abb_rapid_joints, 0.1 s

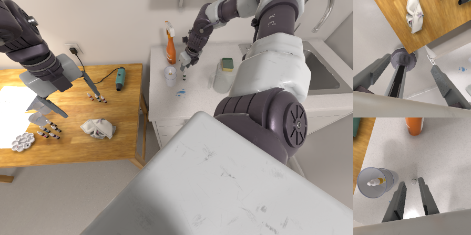R joints -50 112 14 92 -34 3 120, 485 -566 83, 33 -6 -94, -17 -99 0, 30. L joints 135 -13 -140 87 -29 46 -164, 511 -57 261, 0 0 -100, 0 -100 0, 104. Torso joints 841. Camera 100 -55 626, 33 -38 -86, -75 -66 0
T_ROB_R: MoveAbsJ [-49.6,111.6,13.6,91.5,-34.2,2.8,120.1], vmax, fine, tool0;
T_ROB_R: g_MoveTo 29.7;
T_ROB_L: MoveAbsJ [134.8,-13.1,-139.8,86.8,-29.1,46.0,-164.0], vmax, fine, tool0;
T_ROB_L: g_MoveTo 104.0;
Set_torso [840.8];

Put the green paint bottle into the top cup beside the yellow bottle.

T_ROB_R: MoveAbsJ [-54.1,111.6,14.7,90.4,-30.6,2.4,120.1], vmax, fine, tool0;
T_ROB_R: g_MoveTo 26.7;
